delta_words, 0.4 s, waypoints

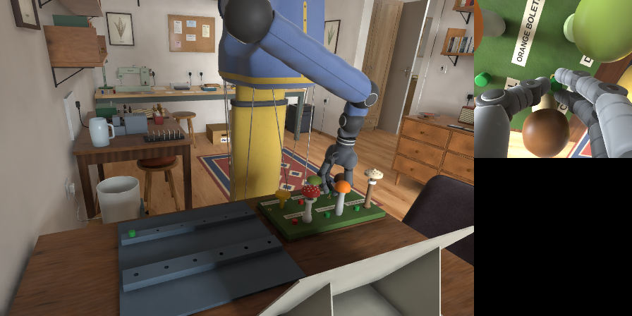R 362 476 932, -6 99 10, -64 -11 76, 4, tips 0 -14 176, 15 12 178, -15 13 178. Base. Camera 1293, 1 36 93, 100 -3 0

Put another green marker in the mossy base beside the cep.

R down 9 close 4t500507497i500496499m500492497 B500500500
